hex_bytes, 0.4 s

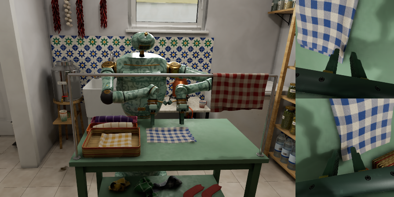R 40 554 1225, 1 94 -34, 4 -34 -94, 29. L 231 552 1238, 2 94 -33, -5 33 94, 26. Base. Camera 596, 0 30 95, 100 -2 0

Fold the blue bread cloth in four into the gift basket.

8028567388F97FF7F9BDA8007AF7367048067FEB96800800800
